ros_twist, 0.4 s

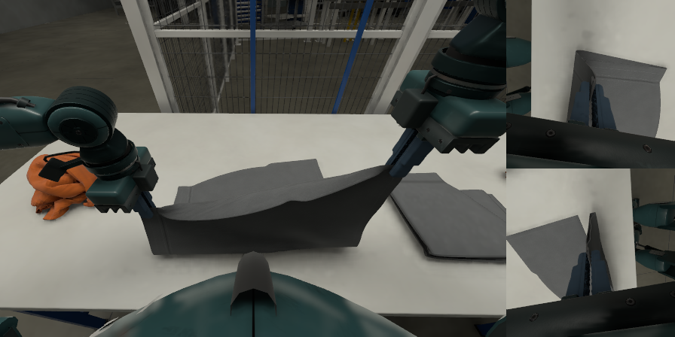R 324 -220 1082, 1 1 -100, -100 1 -1, 5. L 332 214 952, -1 0 -100, 100 -1 -1, 6. Base. Head 0 45. Camera 111 0 1290, 71 0 -71, 0 -100 0

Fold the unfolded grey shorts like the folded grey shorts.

right_twist: {linear: {x: 0.007, y: 0.001, z: -0.004}, angular: {x: 0.00, y: 0.00, z: 0.00}}
right_gripper: {position: 0.000}
left_twist: {linear: {x: 0.006, y: 0.001, z: -0.003}, angular: {x: 0.00, y: 0.00, z: 0.00}}
left_gripper: {position: 0.004}
cmd_vel: {linear: {x: 0.000, y: 0.000}, angular: {z: 0.000}}
head: {pan: 0.00, tilt: 0.00}
